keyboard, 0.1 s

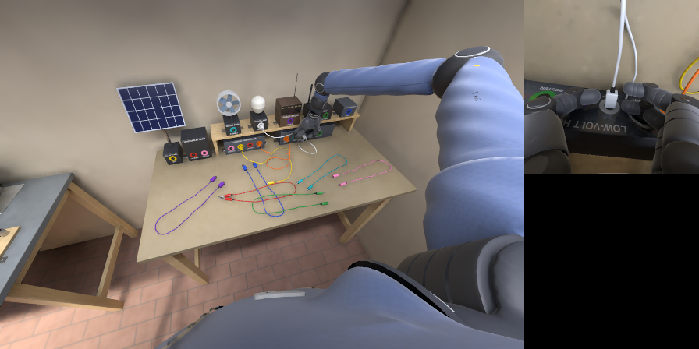R 260 675 870, -5 98 18, -94 1 -34, 33, tips 0 -28 158, 15 26 160, -15 27 159. Base. Head -15 49. Camera 1566, 0 76 65, 100 0 0

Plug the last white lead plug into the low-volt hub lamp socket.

> d1 r9 s4 thumb 0 1 0
